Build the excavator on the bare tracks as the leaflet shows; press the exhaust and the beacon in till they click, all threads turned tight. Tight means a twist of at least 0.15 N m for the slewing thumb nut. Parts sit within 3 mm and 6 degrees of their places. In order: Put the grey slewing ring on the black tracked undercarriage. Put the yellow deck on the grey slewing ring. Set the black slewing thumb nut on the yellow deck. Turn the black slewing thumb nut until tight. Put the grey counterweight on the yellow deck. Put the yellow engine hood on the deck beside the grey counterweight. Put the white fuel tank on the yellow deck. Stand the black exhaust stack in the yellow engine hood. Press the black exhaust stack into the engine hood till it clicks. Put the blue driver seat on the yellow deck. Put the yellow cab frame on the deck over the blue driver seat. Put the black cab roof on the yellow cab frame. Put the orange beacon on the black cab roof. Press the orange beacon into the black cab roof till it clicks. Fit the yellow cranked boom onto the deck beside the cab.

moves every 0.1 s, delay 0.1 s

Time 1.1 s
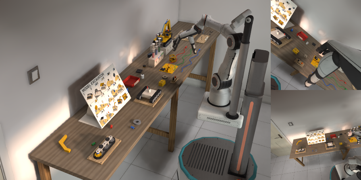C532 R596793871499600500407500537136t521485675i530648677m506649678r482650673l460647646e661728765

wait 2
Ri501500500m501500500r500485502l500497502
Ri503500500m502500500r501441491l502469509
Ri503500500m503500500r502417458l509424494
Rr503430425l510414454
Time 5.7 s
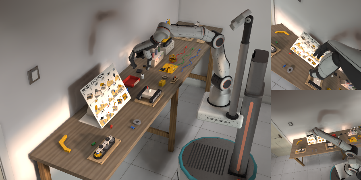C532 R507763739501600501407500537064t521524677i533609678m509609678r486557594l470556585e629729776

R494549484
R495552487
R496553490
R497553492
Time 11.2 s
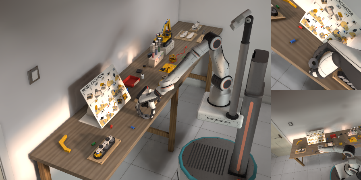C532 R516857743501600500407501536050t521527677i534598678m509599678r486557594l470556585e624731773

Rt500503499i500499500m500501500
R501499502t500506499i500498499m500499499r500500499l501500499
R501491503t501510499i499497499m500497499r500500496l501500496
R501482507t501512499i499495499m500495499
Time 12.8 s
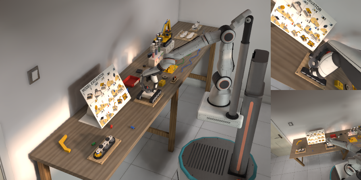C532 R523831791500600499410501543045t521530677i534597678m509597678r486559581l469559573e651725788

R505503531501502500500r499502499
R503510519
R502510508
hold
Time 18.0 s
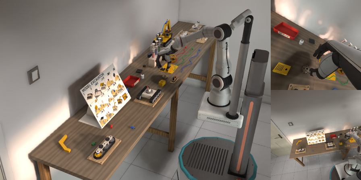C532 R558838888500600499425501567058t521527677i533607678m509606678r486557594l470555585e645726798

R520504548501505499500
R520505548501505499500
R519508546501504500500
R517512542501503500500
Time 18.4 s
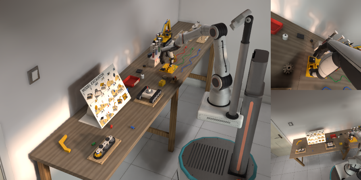C532 R566840907500600499430501571058t521527677i533606678m509606678r486557594l470555585e641728808

R512518529502503500500
R508520518
R503513507
hold
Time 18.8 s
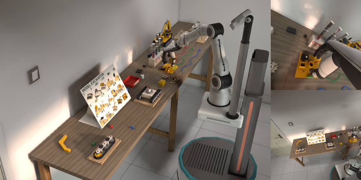C532 R572848921499600499432500574058t521527677i533607678m509606678r486557594l470555585e638732819

R500500498
hold
R500500499
R500506498500501499500
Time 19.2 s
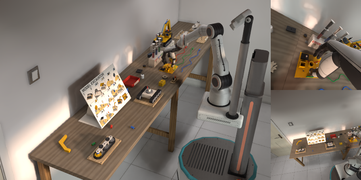C532 R572849921500600500432499574058t521527677i533606678m509606678r486557594l470555585e638732820

R501513496
R501517497
R500514499
R500509499
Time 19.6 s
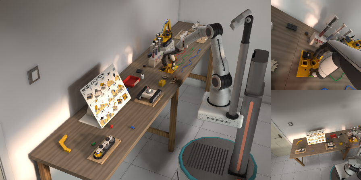C532 R572855921501600500433500574058t521527677i533606678m509606678r486557594l470555585e637733821

hold
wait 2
Rt500505500i500495500m500495500
hold
Rt500505500i500494500m500495500
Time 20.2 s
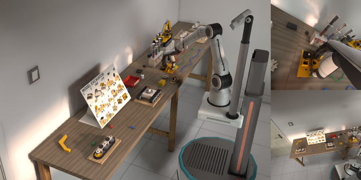C532 R572856921500600500433500574057t521527677i533606678m509605678r486557594l470555585e636734822

Rt500505500i500494500m500495500
Rt500505500i500494500m500495500
Rt500500499i500494500m500495500
Rt500499500i500494500m500495500
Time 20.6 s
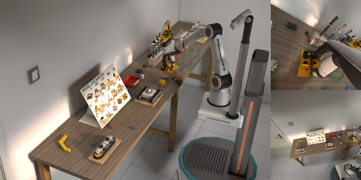C532 R572856921500600500433500574045t521531677i533598678m509598678r486557594l470555585e636734822

Ri500494500m500495500
Ri500494499m500495500
Ri500493500m500495500
Ri500494500m501500500
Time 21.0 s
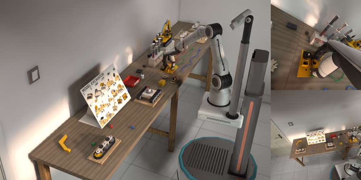C532 R572856921500600500433500574040t521530677i534591678m509592678r486557594l470555585e636734822

Rt500507499i500499499m500499499
Rt501515497i499497498m500495498r500501497l500500497
Rt502523495i499493497m499491497r500500496l501500496
Rt502521495i499491497m499491496r500500496
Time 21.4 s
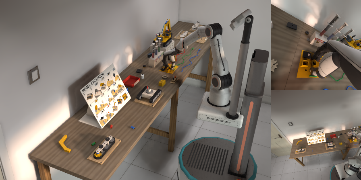C532 R572856921500600500433500574036t521532677i534588678m509590677r486557594l470555585e636734822

R501500499t501518496i499491498m500491497r500500496l501501496
Rr500500496
Ri498490498m500490497r500501496l501501497
Rt501518495r500501496l500501497
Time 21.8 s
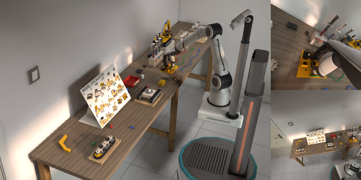C532 R572856921500600500433500574024t522541675i534586677m509587677r486557588l470556579e636734822

R500494499r500501496l500501497
R500484499500501500500
R499473498500505500500r500501497l500501497
R499469496500510500500
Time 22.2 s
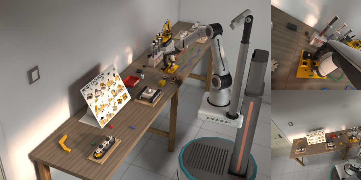C532 R572853921500600500434500575024t522541676i533585678m509586677r486557583l469558575e637733821

R498469495500512500500r500502498l500501498
R498470492500514500500
R496471490500515500500r499502498l500501499
R495472487500516500500
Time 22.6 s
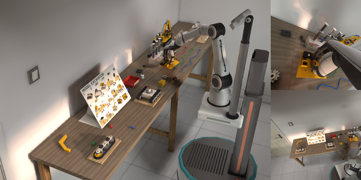C532 R571842919500600500445500584024t522541676i533585678m509586677r486559581l469559573e639730812

R494474484500517500500
R492476480500518499500
R490479476500519499500
R490483475500519499500
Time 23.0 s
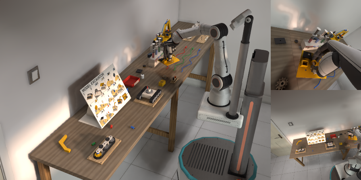C532 R568830912499600500472500596024t522541676i533585678m509586677r486560579l469560572e641727804

R490487474500519499500
R490490474500519500500
R490494474500519500500
R489497474499518499500
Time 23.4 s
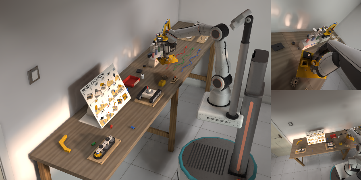C532 R564825902500600500497499600024t522541676i533585678m509586677r486560579l469560572e641727799

R489498473499518499500
R489498473499519500500
R490499474499519500500
R490500475499519499500
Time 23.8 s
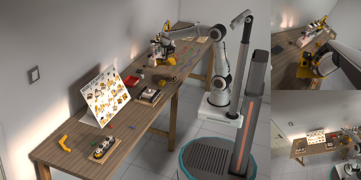C532 R559823889499600501529499596024t522541676i533585678m509586677r486560579l469560572e637727799

R490500475499519499500
R490500474498519500500
R491500474498518500500
R491500475499519500500
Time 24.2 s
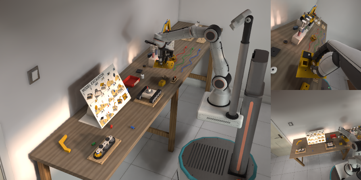C532 R555823880500600501552499585024t522541676i533585678m509586677r486560579l469560572e629729800

R490500475499519500500
R490500474498519500500
R491500475498519500500
R491500475499519500500
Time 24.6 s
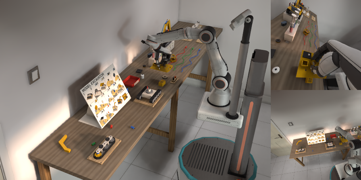C532 R550823867499600501576500565024t522541676i533585678m509586677r486560579l469560572e621732802

R491500475499519500500
R491499475499519500500
R491500474498519500500
R490500474498519500500
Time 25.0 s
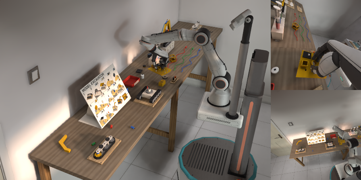C532 R546823857500600502592499540024t522541676i533585678m509586677r486560579l469560572e613736802

R491500475499519500500
R491499474499519500500
R491499474499519501500
R490500473499519501500
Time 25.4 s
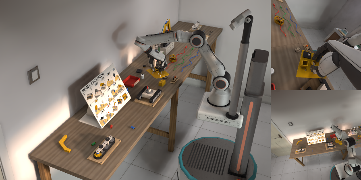C532 R541823845501600501599499512024t522541676i533585678m509586677r486560579l469560572e606741803

R490500473498519501500
R490500473498519501500
R490499472499519501500
R489500470499519500500
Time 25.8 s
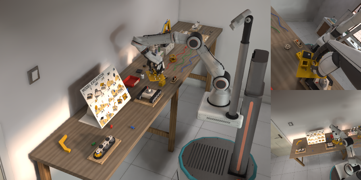C532 R536824834500600501599500483024t522541676i533585678m509586677r486560579l469560572e601744804

R489500470499519501500t500518496r500501500
R489501470499519501500
R489502469498519501500
R488506468498519501500
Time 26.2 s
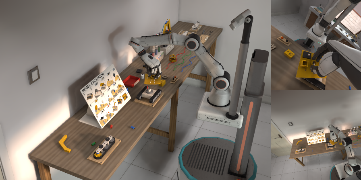C532 R532824823501600502591500459024t522540676i533585678m509586677r486560579l469560572e598746803

R488511469499519502500
R489516471499518502500
R493520480499515502500
R497519490498510502500
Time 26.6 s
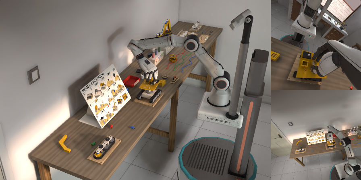C532 R526829808502600501574500433024t521540676i533585678m509586677r486561580l469560572e596747801

R500510497
R501501500499501502500
R501498500
hold
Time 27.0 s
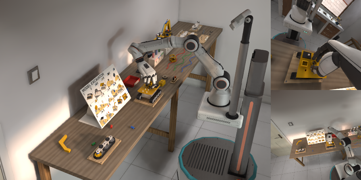C532 R525834805501600500567500426024t521540676i533585678m509586677r486561580l469560572e596747801

R501500499500500501500
R502500496502500502500
R503502495504499503500
R503506496
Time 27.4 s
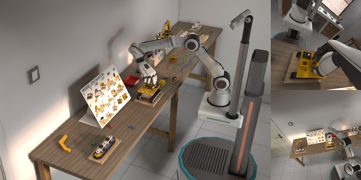C532 R524835805499600502567502426024t521540676i533585678m509586677r486561580l469560572e597746801

R502509499
R501510501
R501508501
R501504500
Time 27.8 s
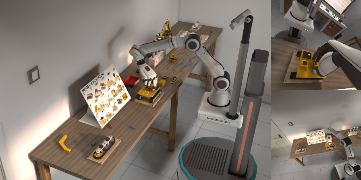C532 R525839804498600504568505427024t521540676i533585678m509586677r486561580l469560572e598746800

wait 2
Rt500512497i499495498m500495498
Rt500502500i500499500m500499500
Rt500499500i500501500m500501500
Rt500499500i500502500m500502500
Rt500499500i500502500m500502500
Rt500498500i500503500m500503500
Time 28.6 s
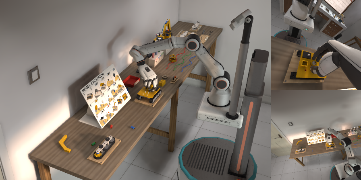C532 R525840804497600504568505427027t522538677i533586678m509587677r486561580l469560572e598746800

Rt500495500i500509500m500507500r500499502l501498503
Rt500496500i500511500r500495505l500498505
Rt500499500i500510501r500497509l501497508
Rt500503500i500507501m500502501r500499505l500499505
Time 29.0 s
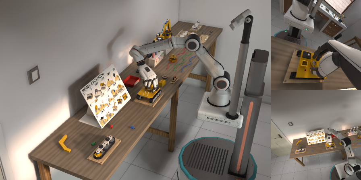C532 R525840804497600504568505427040t521534677i533595677m509594677r486557583l469558576e598746800

Rr500500503l500500504
Rr500500503l501500502
R501496501i501502500m500501500r500499504l501500502
R501486501i501501500r500500503l501500502
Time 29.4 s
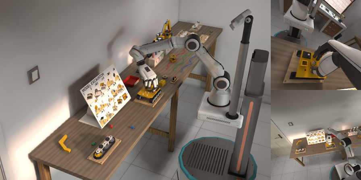C532 R525839804498600504568505427039t522537677i533599678m509595678r486557589l469557581e598746800

R501477505500498501500i500498500r500500503l500500502
R501475515500494500500i500496500
R501480524500489500500r500500502l501499501
R500489529500485500500l501499501
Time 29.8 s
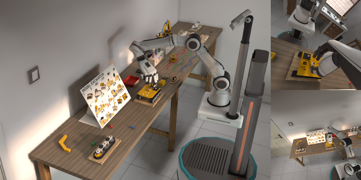C532 R525831808496600503573505431038t522537677i534597678m509596678r486557593l469557583e599745800

R500496531500482500500
R499500532500481500500
R500501530501481500500
R500502528501481500500
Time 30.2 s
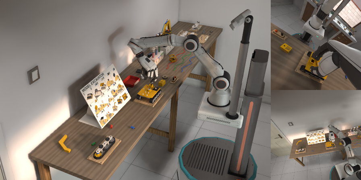C532 R524829821494600501588506453038t522537677i534596678m509596678r486557594l470556584e596748803

R500502527501481500500
R500503527501481500500
R500503527500481500500
R500502526500481500500
